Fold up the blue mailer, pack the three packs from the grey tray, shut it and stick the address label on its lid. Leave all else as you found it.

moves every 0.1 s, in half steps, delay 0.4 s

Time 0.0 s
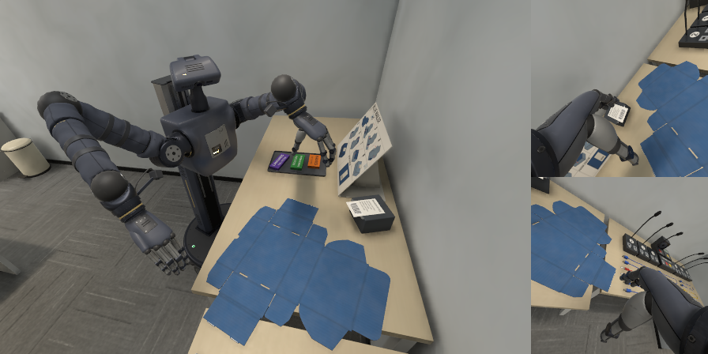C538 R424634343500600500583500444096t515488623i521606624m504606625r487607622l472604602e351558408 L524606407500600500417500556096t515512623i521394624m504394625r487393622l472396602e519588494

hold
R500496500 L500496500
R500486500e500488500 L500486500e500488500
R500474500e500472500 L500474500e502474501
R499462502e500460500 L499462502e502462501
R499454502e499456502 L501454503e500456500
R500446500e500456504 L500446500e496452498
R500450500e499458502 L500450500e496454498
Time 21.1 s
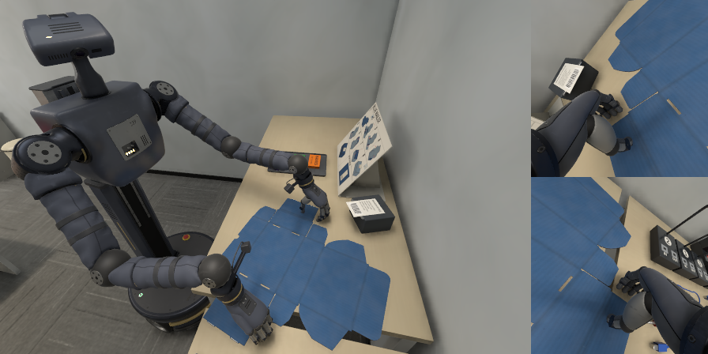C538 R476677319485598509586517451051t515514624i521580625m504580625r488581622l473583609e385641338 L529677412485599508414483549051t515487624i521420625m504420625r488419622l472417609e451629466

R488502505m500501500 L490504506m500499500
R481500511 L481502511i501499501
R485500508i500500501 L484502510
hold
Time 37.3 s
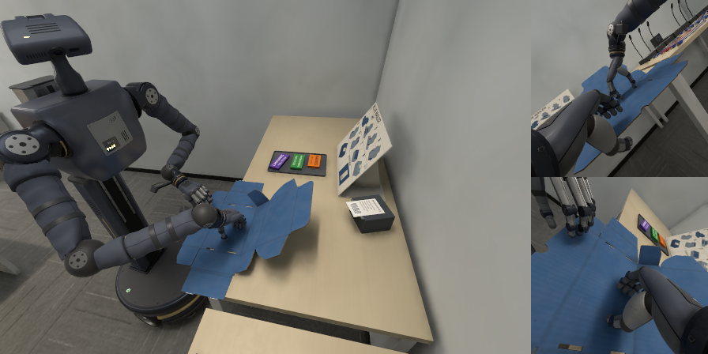C538 R452678395506600498538499592052t515513625i521581625m504580625r488581622l472583609e371632340 L417680427546582465435558549052t515486624i521420625m504419625r488419622l473417609e386645536

L548430489515500519500t499497500e565484475
Ri501498499 L563448483519500523500t498496500e581478460
R496526498 L574466477521500529500t498495500
Rt500503500 L582490476523502530500t498493500
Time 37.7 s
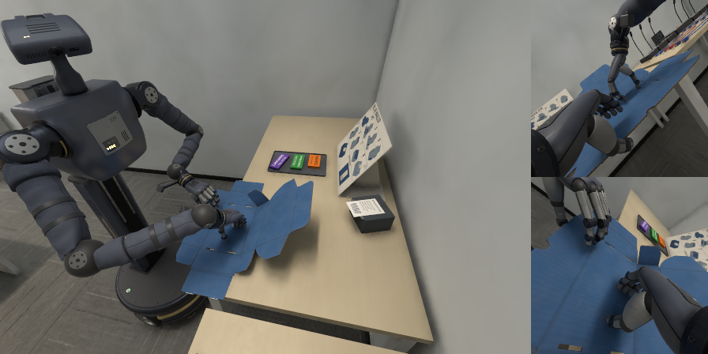C538 R452678395506600499538499593052t515513624i521580626m504580625r488581622l472583609e371632340 L425674425544584467433555550055t516489624i521420625m504419625r488419622l473417609e393644534

L582510476519502528500t499490500
Rt502502500 L570524482514500521500t500489500
Rt503502500 L543530495505498507500t500488500
Ri500500501 L479506523493498487500
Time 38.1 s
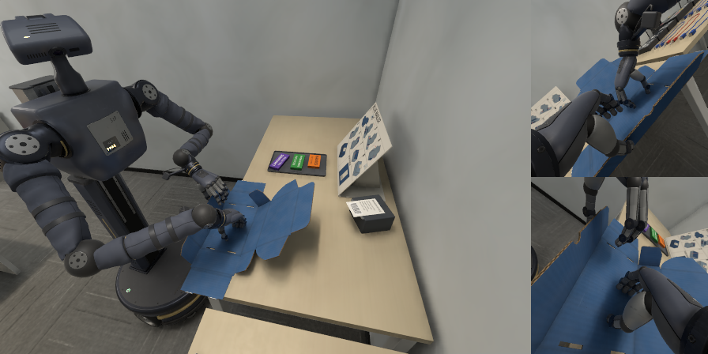C538 R452678395506600499538499592051t514514624i521579625m504580625r488581622l472583609e371632340 L437664422529593479425536556058t515493624i521420625m504419625r488419622l473417609e408639527

Rt503502501 L428486553481494479500t501492499e439510572
Rt503502501i499501500 L433500578481474497500t501496500e431506579
L466524593486456520500t500499500e440498566
Rt504501501 L489538593492448534500t500501500
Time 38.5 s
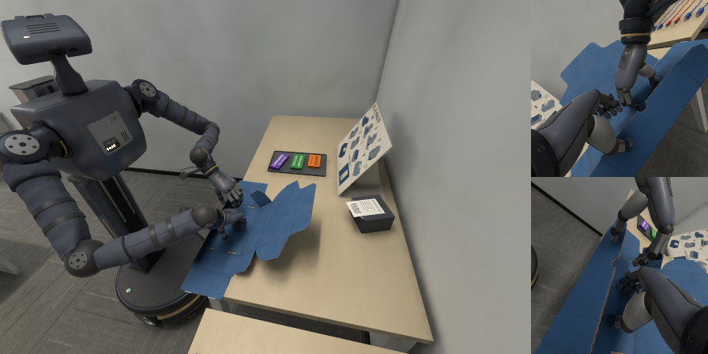C538 R452678395506600499538499592050t513514624i521579625m504580625r488581622l472583609e371632340 L449666419515598488422519560053t514488624i521420625m504419625r488419622l473417609e417636520

Rt505501501i500502500 L498540584494450538500t500505500
L500526549496468525500t500506500
Rt505500501 L501510516500488509500
L502504501
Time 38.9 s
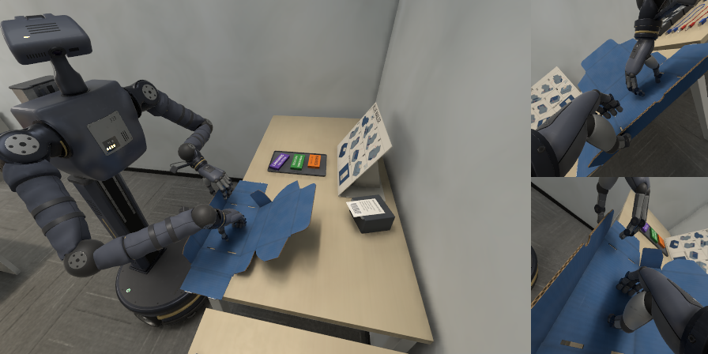C538 R452678395506600499538499593050t513514624i521579625m504580625r488581622l472583609e371632340 L438666434520596480413526542046t515480624i521420625m504419625r488419622l473417609e405637535

hold
Rt506500501
hold
L503504499
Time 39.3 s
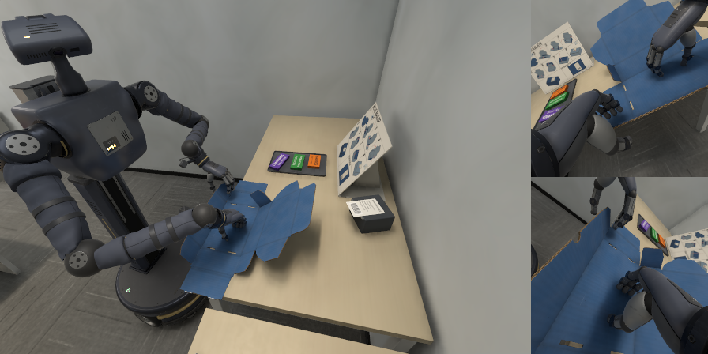C538 R452678395506600498538499593051t514514624i521580625m504580625r488581622l472583609e371632340 L436671446507598480402511519051t515486624i521420625m504419625r488419622l473417609e400635540

Rt506500500 L505504498
Ri500499500
Rt506499500
hold
hold
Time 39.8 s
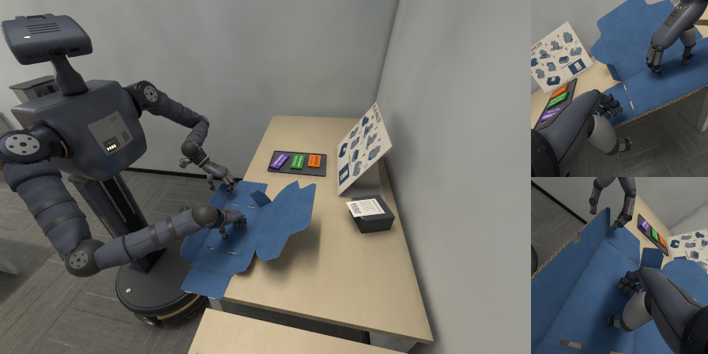C538 R452678395506600498538499593051t514514625i521581625m504580625r488581622l472583609e372632340 L436671446507598481402511519052t515486624i521420625m504419625r488419622l473417609e400635540

L519506512500502496500
Rt507500501 L543514531497506487500
L564506524498506490500
Rt507499501 L574488495498504499500e535482493
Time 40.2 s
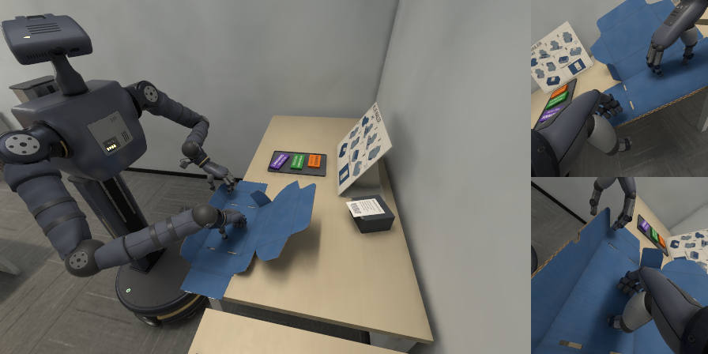C538 R452678395506600499538499593052t514513624i521581625m504580625r488581622l472583609e372632340 L437671446507598481402511519052t515486624i521420625m504419625r488419622l473417609e400635540

L565478461499500497500e542508461
L544480435498498490500
Ri501500501 L517486419497498487500
L494494414
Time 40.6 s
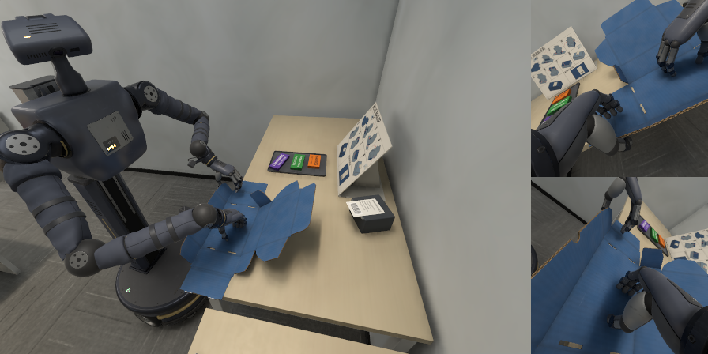C538 R452678395507600498538499593052t514513624i521580625m504580625r488581622l472583609e372632340 L447672450512597479404516522052t515487624i521420625m504419625r488419622l473417609e400631545

L477506421502500505500t503499500
L466516431504502518500
L460524450506504523500e511516447
L461528471506504523500t502500501
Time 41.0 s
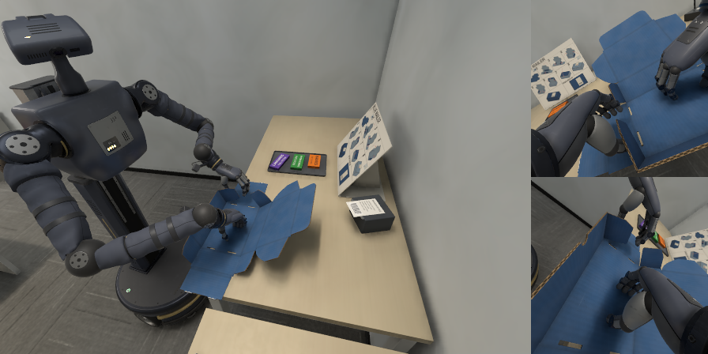C538 R452678395507600498538499593052t515513624i521580626m504580625r488581622l472583609e372632340 L454668436518596478405522521053t513487624i521420625m504419625r488419622l473417609e407636533

L480494490
Ri500500499 L510440503499500497500t501502501
L529406510497498487500
L532398512497498485500t500502500e536470500
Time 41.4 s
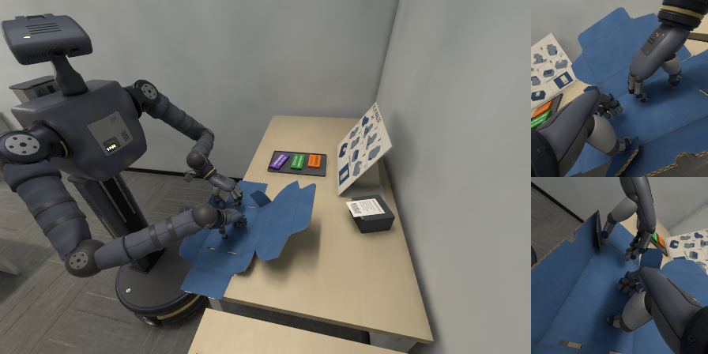C538 R452678395507600499538498593051t515514624i521580626m504580625r488581622l472583609e371632340 L446672423505598481403509524051t515486624i521420625m504419625r488419622l473417609e409643518

L525426508497498489500t499501499e530476499
L513468505
hold
hold
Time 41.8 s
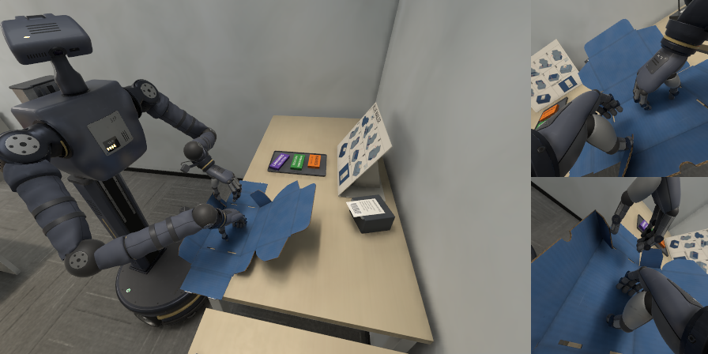C538 R452678395506600498538499593051t515514624i521580625m504580625r488581622l472583609e372632340 L448658424507598480403512523052t516486625i521420625m504419625r488419622l473417609e413641515

L501504498
hold
Ri499500501
hold
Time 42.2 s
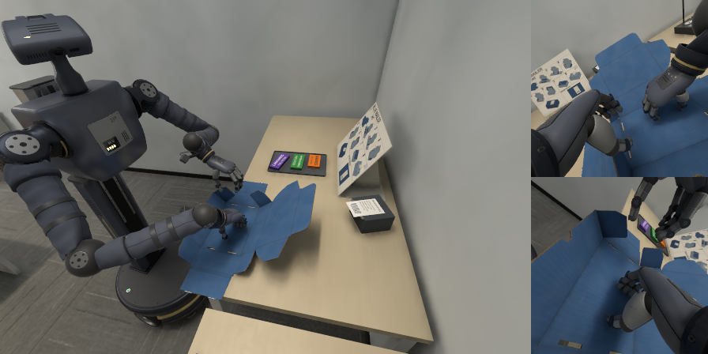C538 R452678395506600498538499593051t515514624i521580625m504580625r488581622l472583609e372632340 L450651425511597479404516522052t515487624i521420625m504419625r488419622l473417609e417638516

R492492498
R492440498
R492396494505510498500t500499500 L505502494504516497500
R479392485505524498500t495500500 L507506486509544496500
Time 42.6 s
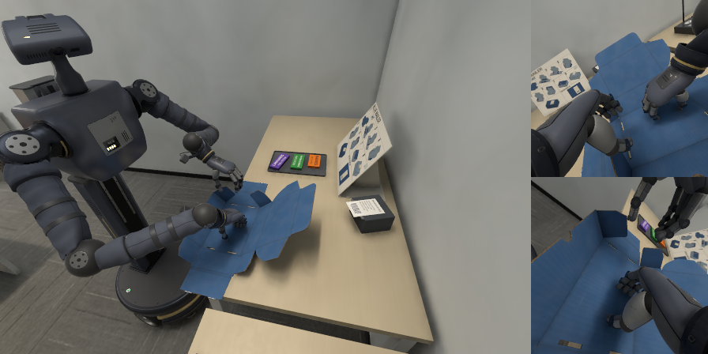C538 R452678395506600498538499593051t515513624i521580625m504580625r488581622l472583609e372632340 L450651425511597479404516522053t515487624i521420625m504419625r488419622l473417609e417638516

R464428475508540502500 L509510482512562495500
R453472465512556504500 L513510480512566495500
R447498459513564502500t498501500 L514510478512566495500
R443504458513564502500 L511510479512566495500
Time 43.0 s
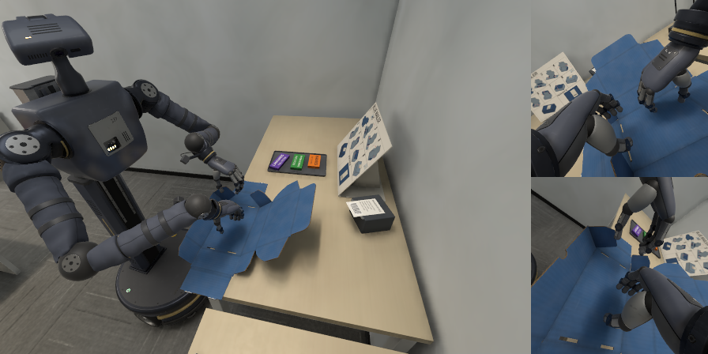C538 R450663394506600500542497590053t520512625i521580626m504580625r488581622l472583609e371629336 L451652423510598481407516532053t515487624i521420625m504419625r488419622l473417609e417637516

R444504460513564502500 L511508479512566495500
R446502461513566502500 L513510480512566495500
R444504460513566502500 L513510480512564495500
R444504460513566502500 L511510479511564497500
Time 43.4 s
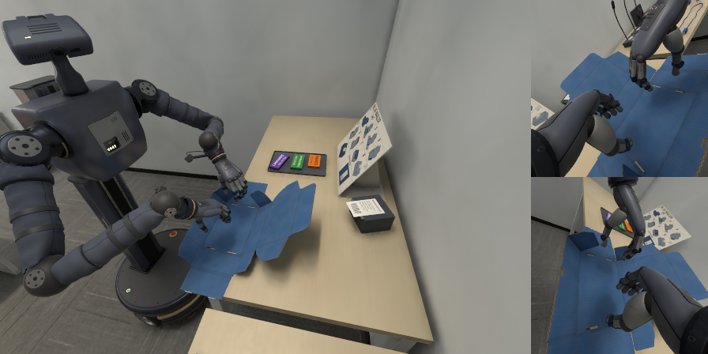C538 R440657387506600506576491564052t515513625i521580626m504580625r488581622l472583609e357630327 L453654419505599487434514574053t515487624i521420625m504419625r488419622l473417609e423629522

R444508460511564501500 L510530480509558496500
R446514461510564498500 L507564486507548495500
R457542469508554484500 L505584491505532498500
R471578483501538467500 L502584496
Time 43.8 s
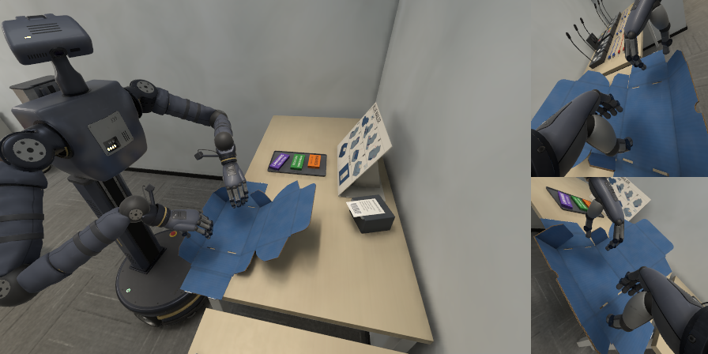C538 R427657378510599512597488519052t515513625i521580626m504580625r488581622l472583609e337633323 L456656415504600494478507597053t515487624i521420625m504419625r488419622l473417609e430621519

R480582494495522466500 L500574500e488522494
R488550501495508479500 L499556502499500497500
R497518501496502494500 L500538500
L501530503
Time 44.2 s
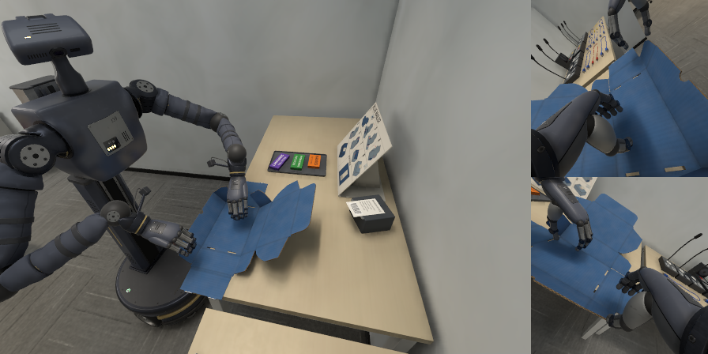C538 R418663370524596512595479476052t515513625i521580626m504580625r488581622l472583609e318637327 L458670412504600498508502600053t515487624i521420625m504419625r488419622l473417609e432621511

Lt499497501
hold
Lt499496501
Li499501501
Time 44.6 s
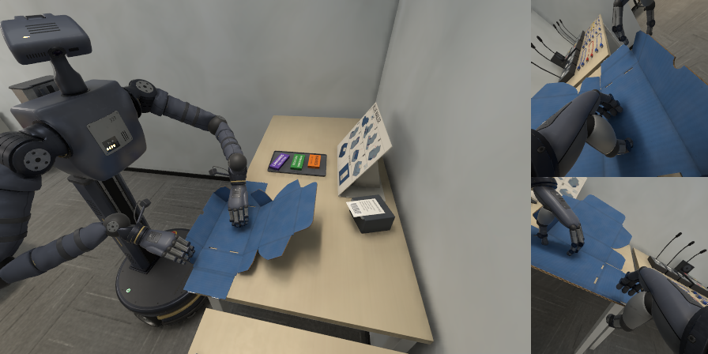C538 R415671370538592507589466470052t515513625i521580626m504580625r488581622l472583609e304641336 L457678412506600498508502600055t515489623i521420625m504419625r488419622l473417609e431624510

R504502500 Lt500492500i499503500m500502500
R507502499 Lt500488500i499506500m500503500
R509504500
R507504499 Li500504500
Lt500491500i500501500
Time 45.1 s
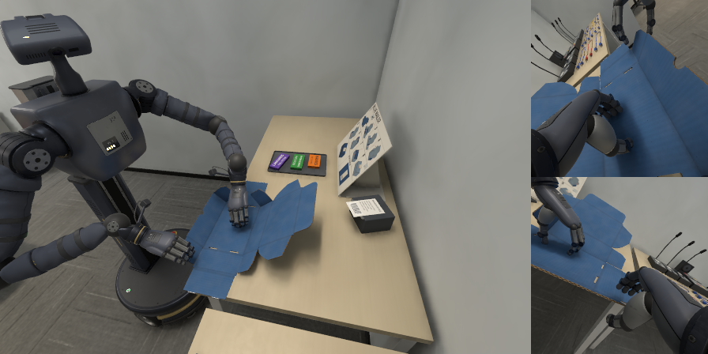C538 R416672370537592507589466470052t515513625i521580626m504580625r488581622l472583609e304642337 L457678411506600498508501600054t515489624i521420625m504419625r488419622l473417609e431624509

Lt499493500m500499500
Lt499495500i500499500
R522500491502498505500
R554496483503494511500 Lt499498500i500497500m500498500r500499500l500499500
R574490486503494515500 Lt499501500i500495500m500496500r500498500l500498500
R579484500503496520500 Ll500498500
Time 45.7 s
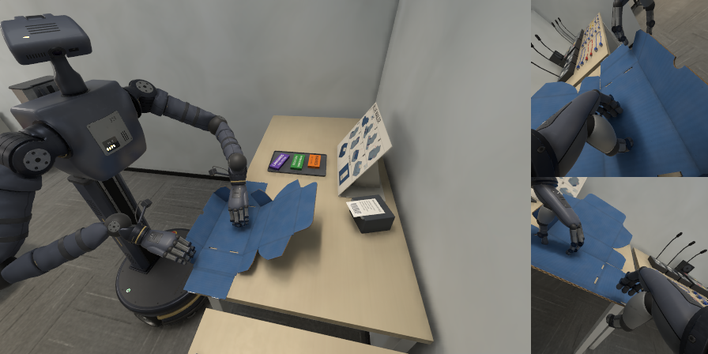C538 R416672370537592507589466471052t515513625i521580626m504580625r488581622l472583609e305642337 L457678412506600499508501600051t516488624i521423625m504422625r488419622l473417609e431624509

R573482524504496513500 L500528504t499501500i500494500
R561482547502498501500t501500499i500500499 Lt499500501i501493501r500499500l500499500
R544488563t502501499 Li501493501
R530496574500502500500 Lt498500501i501493501
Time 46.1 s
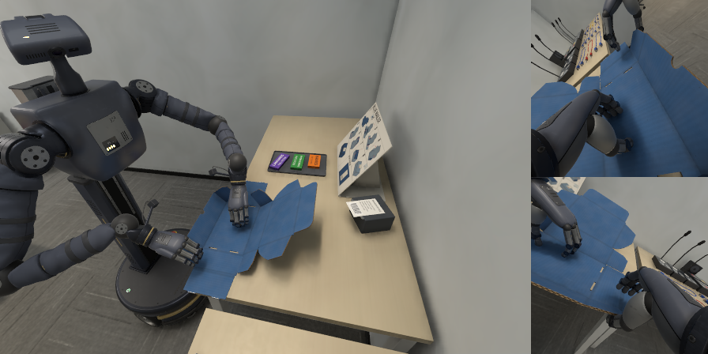C538 R425671368531595510592473473052t515513625i521580626m504580625r488581622l472583609e316642333 L457678412506600499508501600053t516489624i521423625m504419625r488418622l473416609e431624509

R516510573502500510500t504501500 Li501494500
R508522569504498518500
R497532555506496523500t504500501e535508529 Li500496500
R489534539506496523500e521502515 Lt498500501i499500500
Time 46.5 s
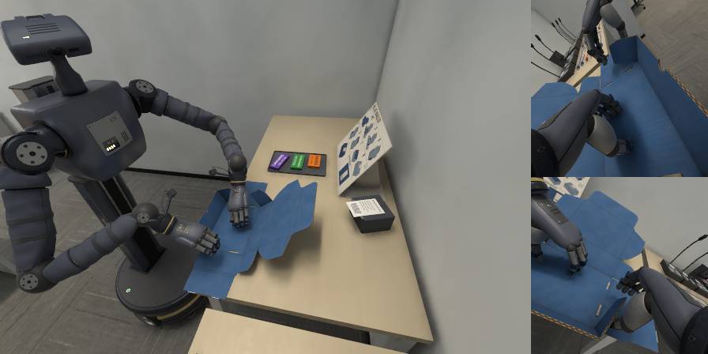C538 R437667377526596511594477474052t512513624i521580625m504580625r488581622l472583609e334647339 L457678411506600498508501600056t516489624i521419625m504417625r488417622l473414609e431624509

R497496514
R512438490499500497500 Li499502500
R530406468497502487500t500498500 Lt499498500i500499500
R539408455500502491500t499498500 Lt500493500i500503500m500502500
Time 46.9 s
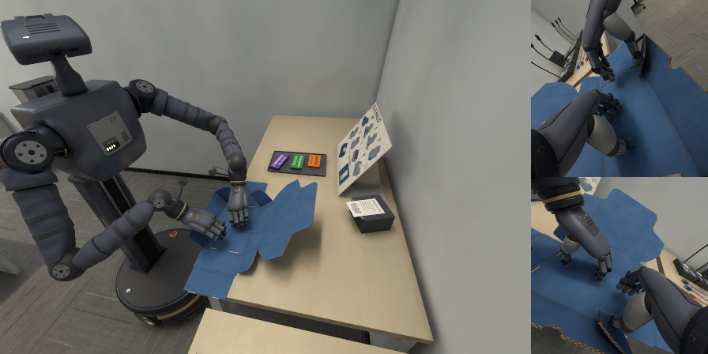C538 R438671391515598514596489475051t516514624i521580625m504580625r488581622l472583609e343651348 L457678411506600499508501600059t516489624i522414625m504417625r488417622l473414609e431624509

R551444436506500501500t498499500 Lt500487499i500506500m500503500
R563492416512496513500 Lt500486499i500507500m500503500
R571522401514494521500 Lt500489499
R571530397518494523500 Lt500493500m500499500
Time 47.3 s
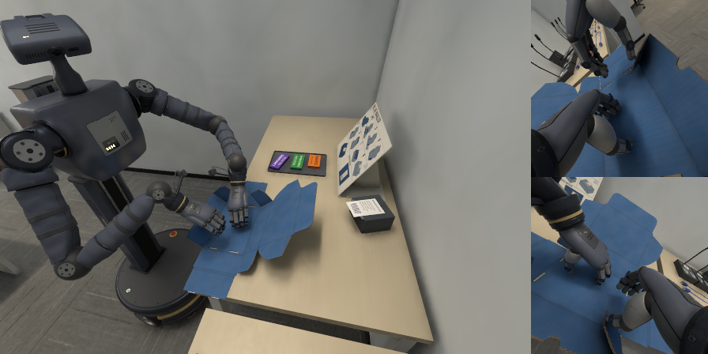C538 R440660390514598515596489475051t517514625i521580625m504580625r488581622l472583609e349649347 L457678411506600499508501600059t515489625i521414625m504417625r488417622l473414609e431624509

R570536403519494521500 Lt499495500i500503500
R569544409515494519500 Lt499496500i500502500m500498500
R563566438511496514500 Lt499497500
R551594474 Lt499498500i500501500
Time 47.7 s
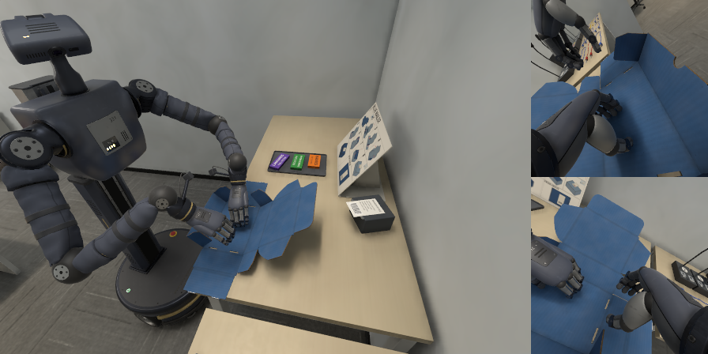C538 R451655374507597522597499477052t515513625i521580625m504580625r488581622l472583609e357642340 L457678412506600499508501600054t516487624i521416625m504420625r488417622l473414609e431624510

R514580503 Lm500499500
R466532514493502496500 Lt499498500i500499500
R438494525490504488500 Lt499498501
R431480539486506479500m502490499 Lt499498501
